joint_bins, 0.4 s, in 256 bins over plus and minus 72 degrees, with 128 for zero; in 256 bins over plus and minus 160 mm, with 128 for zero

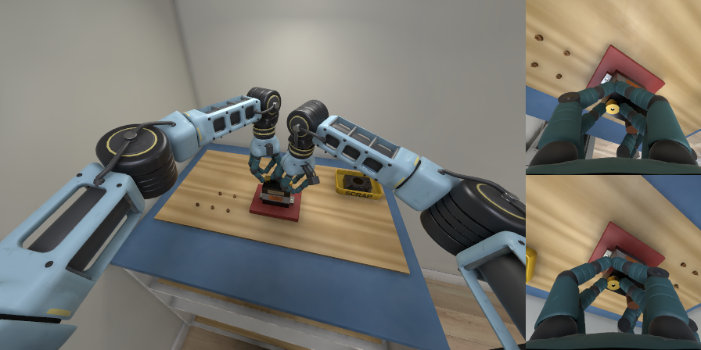R joints 85 12 -76 72 -102 96 121, 547 -14 983, 9 5 -99, -45 89 0, 0, tips 19 -9 128, 19 5 126, -19 16 130, -19 -16 131. L joints 98 6 -100 42 -73 92 -27, 589 71 981, -9 -5 -99, 46 -89 0, 0, tips 19 8 128, 19 -5 127, -19 -17 131, -19 16 130. Torso joints 679. Base. Camera 137 12 1386, 74 11 -67, 15 -99 0

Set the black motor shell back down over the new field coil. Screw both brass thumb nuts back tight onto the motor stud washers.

128 128 128 129 128 128 128 77 128 118 130 128 142 131 128 142 131 128 113 132 129 129 128 129 128 128 129 80 128 139 130 128 114 131 128 113 131 128 142 131 128 128 128 128
